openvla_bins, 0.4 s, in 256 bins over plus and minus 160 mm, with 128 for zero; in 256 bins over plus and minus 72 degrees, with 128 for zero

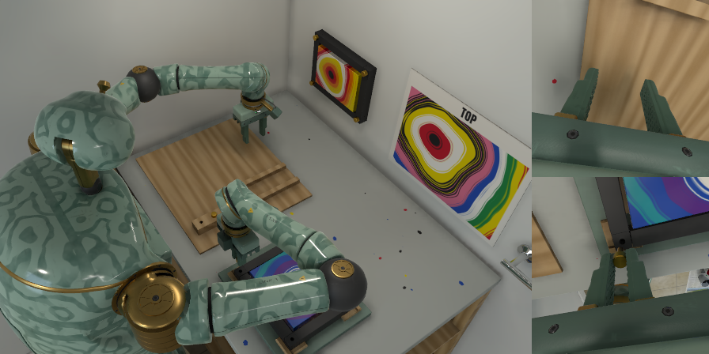R -64 192 1205, -1 68 73, 56 61 -56, 15. L -35 -125 1496, 0 68 74, -82 42 -38, 48. Base. Camera 1118, 0 -68 -74

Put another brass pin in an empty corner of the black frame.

128 133 132 128 128 128 0 128 128 128 128 128 128 111 128 128 128
